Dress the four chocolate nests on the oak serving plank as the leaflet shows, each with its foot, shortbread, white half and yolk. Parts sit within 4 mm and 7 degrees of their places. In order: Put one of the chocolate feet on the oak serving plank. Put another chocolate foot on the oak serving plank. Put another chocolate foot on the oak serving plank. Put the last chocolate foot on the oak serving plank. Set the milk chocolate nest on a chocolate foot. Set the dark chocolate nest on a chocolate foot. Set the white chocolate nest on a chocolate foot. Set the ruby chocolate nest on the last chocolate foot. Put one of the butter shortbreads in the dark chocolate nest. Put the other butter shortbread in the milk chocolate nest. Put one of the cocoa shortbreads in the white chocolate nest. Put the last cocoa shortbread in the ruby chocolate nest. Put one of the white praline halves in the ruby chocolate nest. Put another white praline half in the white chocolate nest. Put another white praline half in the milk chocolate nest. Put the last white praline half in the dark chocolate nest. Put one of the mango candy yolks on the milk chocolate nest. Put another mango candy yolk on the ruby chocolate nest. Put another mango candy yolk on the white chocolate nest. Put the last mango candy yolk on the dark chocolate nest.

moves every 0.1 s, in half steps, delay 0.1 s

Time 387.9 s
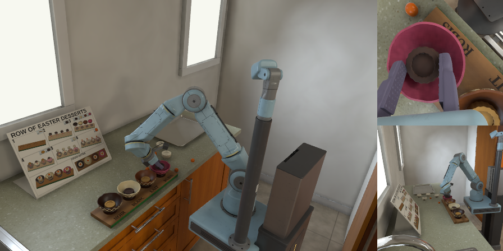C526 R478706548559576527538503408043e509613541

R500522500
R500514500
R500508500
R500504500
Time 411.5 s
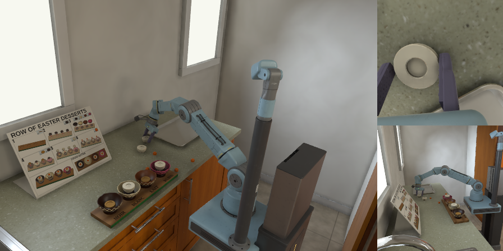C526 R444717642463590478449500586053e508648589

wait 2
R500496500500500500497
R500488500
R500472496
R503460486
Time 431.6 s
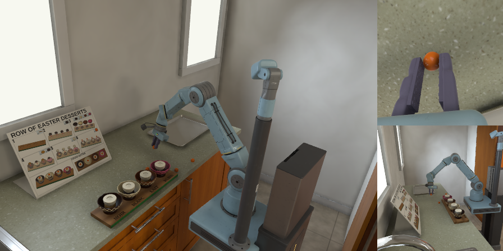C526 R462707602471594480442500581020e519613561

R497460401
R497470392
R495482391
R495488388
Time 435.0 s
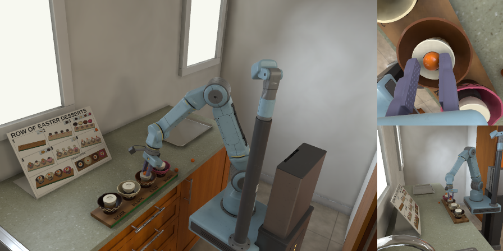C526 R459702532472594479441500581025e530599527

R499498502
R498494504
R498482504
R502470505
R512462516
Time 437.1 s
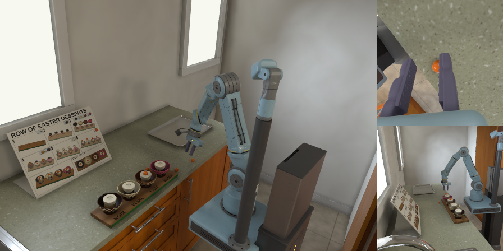C526 R509708593472594479441500581030e542599552

R522508523
R508504511
hold
hold
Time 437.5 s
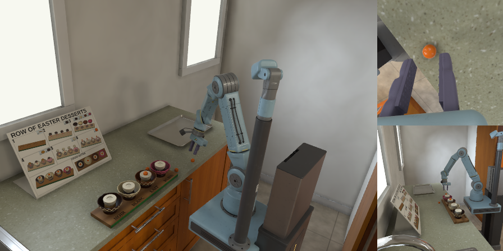C526 R513710597472594480441500581030e542601556

hold
R501504498
R504512497
R506528494500502500500
R507540492
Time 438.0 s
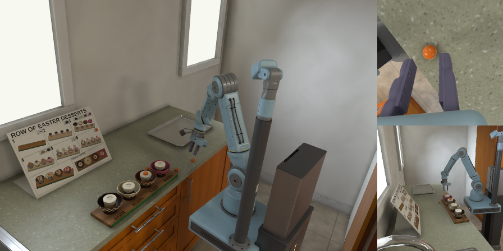C526 R513711597472594480441500581030e542601557

R506540494
R504532497499500502500
R502522496
R502514496
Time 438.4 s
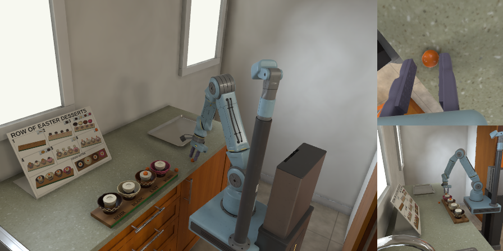C526 R514719596471594480442500581030e539604562

hold
R501502498
R501500498500500500490
hold
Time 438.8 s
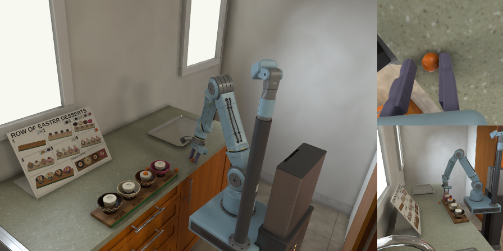C526 R514721595471594479442500581030e539605563

hold
hold
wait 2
R500494500
R500488500
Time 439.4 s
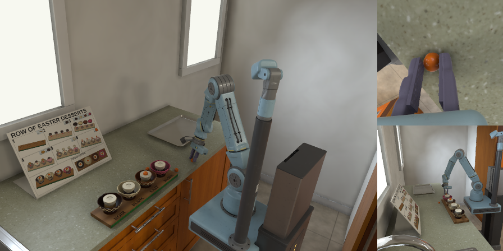C526 R514721595471594479442500581020e539605563

R500474500
R496460498
R487442486
R475432475
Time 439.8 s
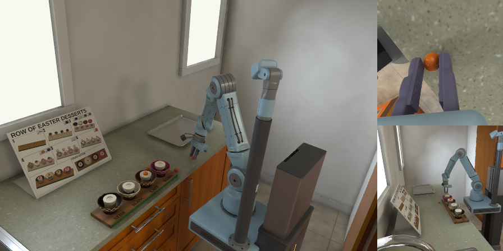C526 R514716595471594479442500582020e541602559

R458432459
R445440445501500498500
R435454435
R429466430
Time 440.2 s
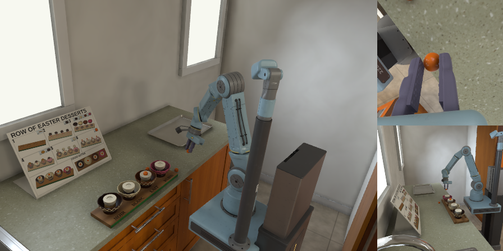C526 R506701586472594480442500582020e547596545

R427478429
R428486427500498500500
R428490427
R429494430
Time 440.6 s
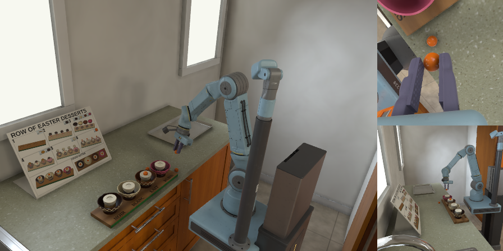C526 R490696571472594480442500581020e547594537

R438496437
R450496450
R466498466
R479498480
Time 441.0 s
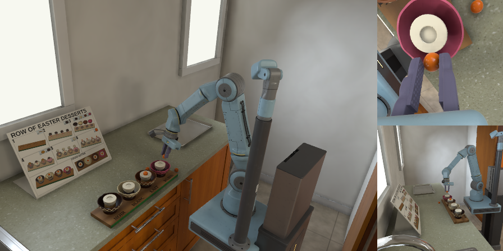C526 R477695558472594480442500581020e543595534

R491500491
hold
hold
hold
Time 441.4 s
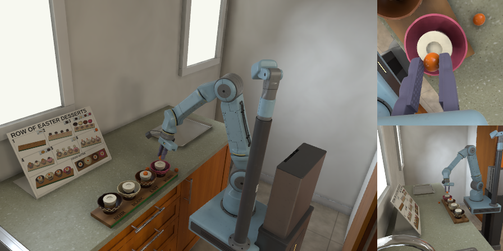C526 R474695555472594480441500581020e542595533

R496512498
R494524494499500502500
R494530494
R497526496
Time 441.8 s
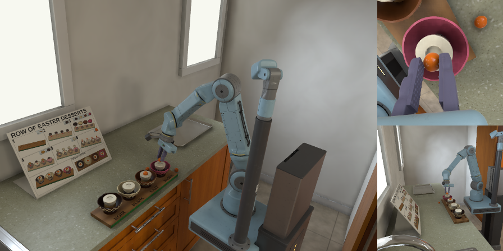C526 R473698554472594479442500581020e540596534

R500520500
R500514500
R500508500
R500504500
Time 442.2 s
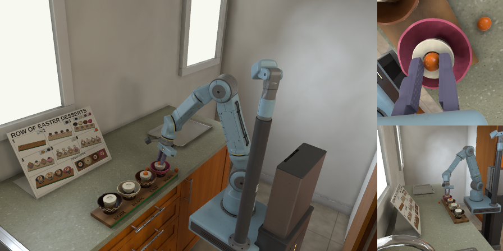C526 R473702554471594479442500581020e537597535

hold
hold
hold
R500500500498500499505
hold
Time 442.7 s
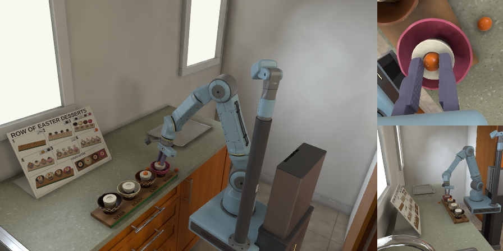C526 R473702554472594479441500581021e537597535

hold
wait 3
R499498502
R499496502
R499486502
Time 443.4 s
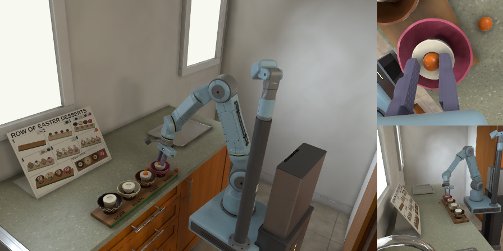C526 R473702554472594479441501581025e537597535

R500478504
R509474512500496500500
R520478522502492501500
R537492533502484501500
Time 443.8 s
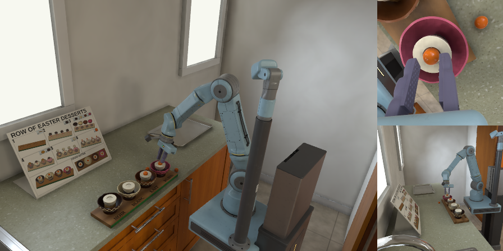C526 R474698556472594478440501580025e541596535

R549508545500476500504
R555522550500470500500
R555534550501468498500
R544544537501472498500
